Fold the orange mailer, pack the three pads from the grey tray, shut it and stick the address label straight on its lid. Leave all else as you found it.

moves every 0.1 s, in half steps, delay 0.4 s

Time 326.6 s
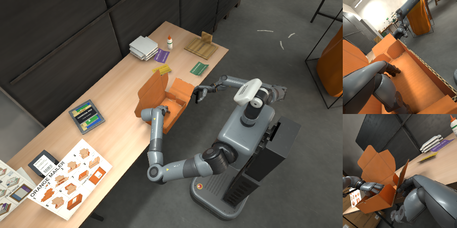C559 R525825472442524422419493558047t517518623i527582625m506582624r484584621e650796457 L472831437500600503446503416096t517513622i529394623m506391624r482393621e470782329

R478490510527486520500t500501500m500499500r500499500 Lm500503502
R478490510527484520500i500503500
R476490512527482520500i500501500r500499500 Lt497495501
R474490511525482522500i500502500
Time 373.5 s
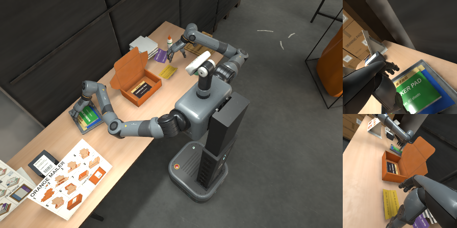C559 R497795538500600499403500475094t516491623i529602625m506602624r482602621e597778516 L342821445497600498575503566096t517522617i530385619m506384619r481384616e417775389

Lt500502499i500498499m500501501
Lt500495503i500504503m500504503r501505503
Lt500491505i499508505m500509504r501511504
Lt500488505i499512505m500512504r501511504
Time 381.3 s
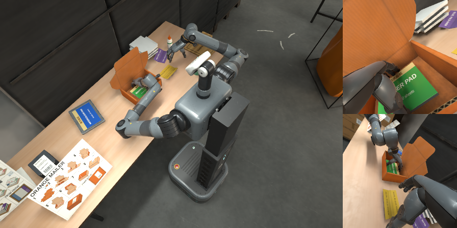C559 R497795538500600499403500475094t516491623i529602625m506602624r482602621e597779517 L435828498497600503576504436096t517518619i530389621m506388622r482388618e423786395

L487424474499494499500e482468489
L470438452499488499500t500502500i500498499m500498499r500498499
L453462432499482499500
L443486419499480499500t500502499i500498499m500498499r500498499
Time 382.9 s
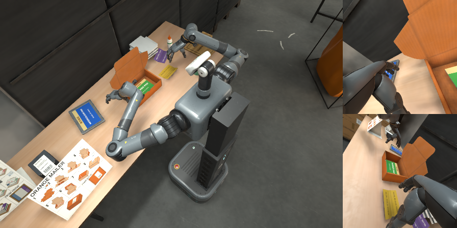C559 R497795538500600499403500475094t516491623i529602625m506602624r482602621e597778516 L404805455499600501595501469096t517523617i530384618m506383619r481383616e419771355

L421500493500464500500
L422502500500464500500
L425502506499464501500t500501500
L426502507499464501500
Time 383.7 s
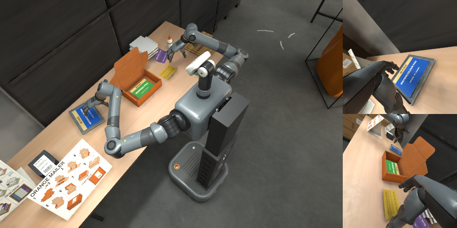C559 R497795538500600500403500475094t516491623i529602625m506602624r482602621e597779517 L368804442500600500597500524096t517524616i530383617m506381618r481382614e417770361

L446502506500474503500e496484558
L464500505500482503500
L483498502
hold
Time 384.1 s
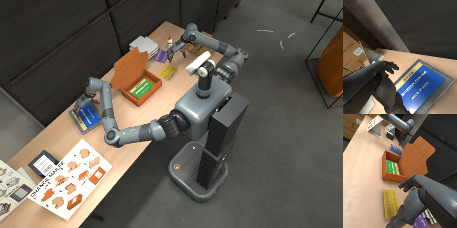C559 R497795538500600500403500475094t516491623i529602625m506602624r482602621e597779517 L354805444500600500588500547096t517525616i530383617m506381618r481382614e415770375

hold
hold
L499520501t500499500
L497542503499500501500i500501500m500501500r500501500
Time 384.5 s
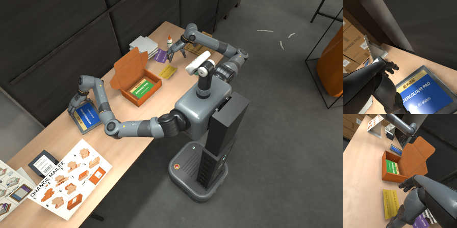C559 R497796538500600499403500475094t516491623i529602625m506602624r482602621e597778516 L343805445500600500579500561096t517525616i530383617m506381618r481382614e414768385

L497560503t500498501i500502501m500502501
L497566503499502501500t500499500i500501500m500501500
L496556501t500497501m500501500
L499538501t500494503i500502501m500502501
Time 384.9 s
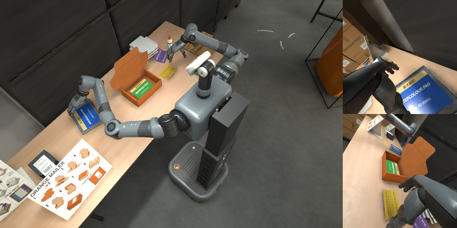C559 R497795538500600499403500475094t516491623i529602625m506602624r482602621e597778516 L343806445499600500579500561096t517525616i530383617m506381618r481382614e414769385

L500518500t500501499i500499500m500499500
L500506500t500502499m500499500
hold
hold
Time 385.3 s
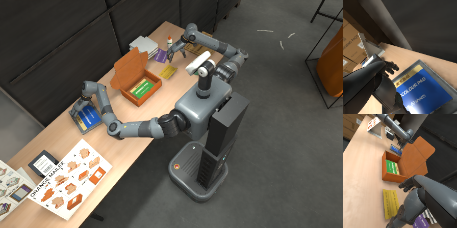C559 R497795538500600499403500475094t516491623i529602625m506602624r482602621e597778516 L342818446499600499580501560096t517523617i530384617m506383618r481383614e416774386

L500508500
L500516500
L500520500
L499520501
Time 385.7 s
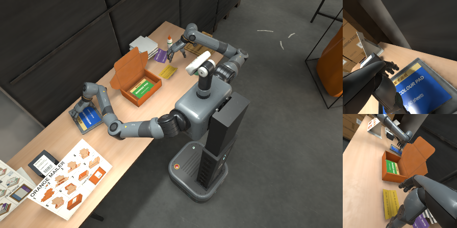C559 R497795538500600499403500475094t516491623i529602625m506602624r482602621e597778516 L342822446499600499580501560096t517523617i530384617m506383619r481383614e416774387

L499518501
L499514499t500501500r500499500
L501512499
L500512500
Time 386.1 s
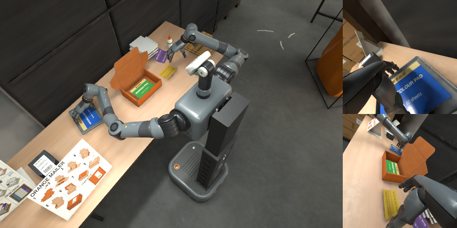C559 R497795538500600499403500475094t516491623i529602625m506602624r482602621e597778516 L342825446499600499580501561096t517523617i530384617m506383619r481383614e417776387

L500510500
L500508500
L500508500
L500510500t500501499i500499499m500499499
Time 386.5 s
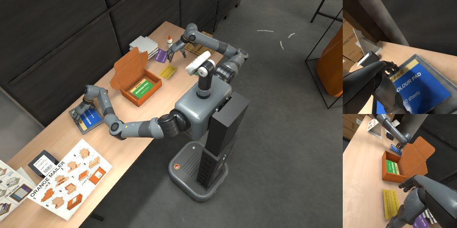C559 R497795538500600499403500475094t516491623i529602625m506602624r482602621e597778516 L342828446499600499580501561096t517524617i530384617m506383619r481382614e417777388

L501510499
L501512499t501502499i500498499m500499499r500498499
L499512499
L499512499t500503499
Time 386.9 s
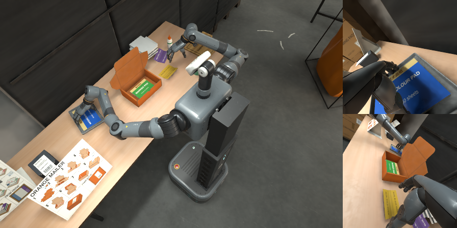C559 R497795538500600499403500475094t516491623i529602625m506602624r482602621e597778516 L342830446499600499580502560096t516524616i530383617m506382618r481382614e418777388

L500508500i500501501
Li500502501
hold
hold
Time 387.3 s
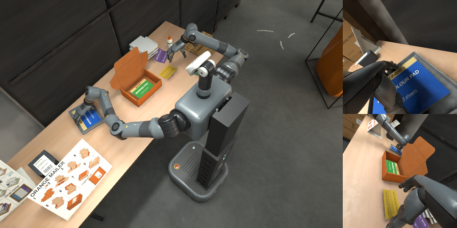C559 R497795538500600499403500475094t516491623i529602625m506602624r482602621e597778516 L342832446499600499580502560096t517525616i531380615m506380617r481380613e418778388

Lt500494503i500507503m500502501r501507504
Lt500484506i499511505m500505501
Lt500475508i499515506m500508502r500504502
Li499514506r500505502
hold
Li499515506
Li499515506
Li499514506r500505502
hold
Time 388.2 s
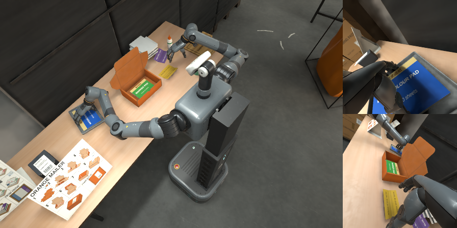C559 R497795538500600499403500475094t516491623i529602625m506602624r482602621e597778516 L342832446498600500580502561096t517524616i530382616m506382617r481382615e418778389

hold
Lt500478507i499514505
hold
Lt500479507i499513505r500504502
Li499513505
Li499513505
L500502500t500480507i500513505r500505502
L500494500
L500476500e493486493
L500454500t500478508i500513505m500507502r500504501
L509436498500504500500
L523422496500514500500
L537430493501522501500t501476508i500514505r500503501
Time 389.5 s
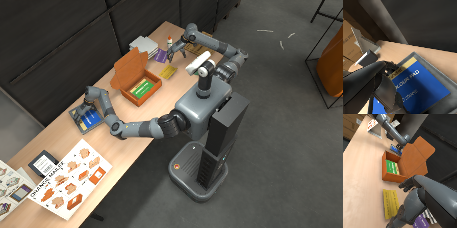C559 R497795538500600499403500475094t516491623i529602625m506602624r482602621e597778516 L342831446499600499580501560096t517524616i530382616m506382617r481382615e418778388

L550452490501530501500i500514505r499502501
L560472489500536503500i500514505m500508502r499503501e501490421
L561482491500538503500t500476508i500514506r499503501e506488422
L561484491500536503500e509488430
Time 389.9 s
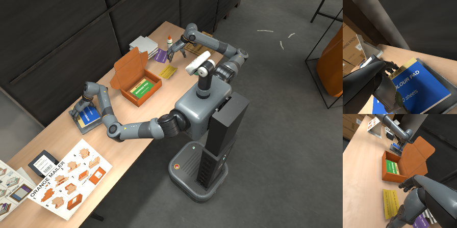C559 R497795538500600499403500475094t516491623i529602625m506602624r482602621e597778517 L345817446498600500584502555096t517524617i530382616m506382617r481382614e416774383

L563486489501536504500e512486433
L563486489501536504500e513482434
L563486489500536503500e515476438
L561484491498536504500
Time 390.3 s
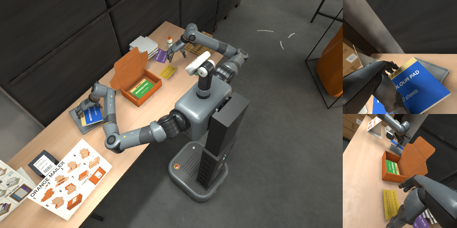C559 R497795538500600499403500475094t516491623i529602625m506602624r482602621e597779517 L357811443495600501595504531096t517524617i530382616m506382617r481381614e416772367

L561484493500536506500i500514505r499503501
L563486495500536503500
L565486501500536503500
L569486508501536504500
